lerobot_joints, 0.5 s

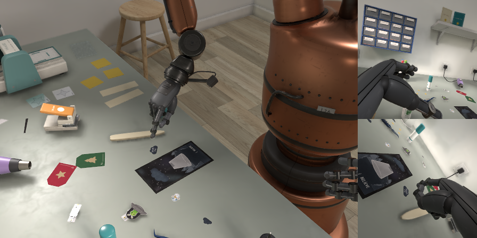R joints 50 56 30 119 12 -41 -61, 493 -268 39, 15 -1 -99, 99 -5 15, 0, tips 28 66 79, 24 92 102, 5 34 53, -8 31 49. L joints 38 57 15 95 86 57 -102, 555 156 191, 10 -94 -33, -93 3 -36, 81, tips 13 10 103, 18 -89 104, 3 -89 105, -11 -90 102. Torso joints 202. Camera 1056 185 643, -63 -45 -63, -58 81 0
{"right_j1.pos": 49.6, "right_j2.pos": 56.3, "right_j3.pos": 29.8, "right_j4.pos": 119.0, "right_j5.pos": 11.6, "right_j6.pos": -41.3, "right_j7.pos": -61.0, "right_grip.pos": 0, "right_thumb_x.pos": 27.5, "right_thumb_y.pos": 65.7, "right_thumb_z.pos": 79.3, "right_index_x.pos": 24.1, "right_index_y.pos": 91.8, "right_index_z.pos": 101.9, "right_middle_x.pos": 4.7, "right_middle_y.pos": 33.8, "right_middle_z.pos": 53.4, "right_ring_x.pos": -8.5, "right_ring_y.pos": 31.4, "right_ring_z.pos": 49.3, "left_j1.pos": 37.9, "left_j2.pos": 56.9, "left_j3.pos": 15.1, "left_j4.pos": 95.0, "left_j5.pos": 85.6, "left_j6.pos": 57.2, "left_j7.pos": -101.7, "left_grip.pos": 100, "left_thumb_x.pos": 12.6, "left_thumb_y.pos": 10.3, "left_thumb_z.pos": 103.3, "left_index_x.pos": 17.8, "left_index_y.pos": -89.0, "left_index_z.pos": 104.3, "left_middle_x.pos": 3.3, "left_middle_y.pos": -89.5, "left_middle_z.pos": 105.3, "left_ring_x.pos": -10.6, "left_ring_y.pos": -90.1, "left_ring_z.pos": 102.1, "t1.pos": 201.6}

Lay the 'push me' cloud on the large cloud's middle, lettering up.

{"right_j1.pos": 50.4, "right_j2.pos": 61.8, "right_j3.pos": 29.2, "right_j4.pos": 114.4, "right_j5.pos": 8.0, "right_j6.pos": -40.8, "right_j7.pos": -62.4, "right_grip.pos": 0, "right_thumb_x.pos": 27.5, "right_thumb_y.pos": 65.6, "right_thumb_z.pos": 79.3, "right_index_x.pos": 24.0, "right_index_y.pos": 91.3, "right_index_z.pos": 102.1, "right_middle_x.pos": 4.7, "right_middle_y.pos": 33.8, "right_middle_z.pos": 53.3, "right_ring_x.pos": -8.5, "right_ring_y.pos": 31.4, "right_ring_z.pos": 49.2, "left_j1.pos": 38.0, "left_j2.pos": 56.9, "left_j3.pos": 15.1, "left_j4.pos": 95.0, "left_j5.pos": 85.6, "left_j6.pos": 57.2, "left_j7.pos": -101.8, "left_grip.pos": 100, "left_thumb_x.pos": 12.6, "left_thumb_y.pos": 10.3, "left_thumb_z.pos": 103.3, "left_index_x.pos": 17.8, "left_index_y.pos": -89.0, "left_index_z.pos": 104.3, "left_middle_x.pos": 3.3, "left_middle_y.pos": -89.5, "left_middle_z.pos": 105.3, "left_ring_x.pos": -10.6, "left_ring_y.pos": -90.1, "left_ring_z.pos": 102.1, "t1.pos": 201.8}
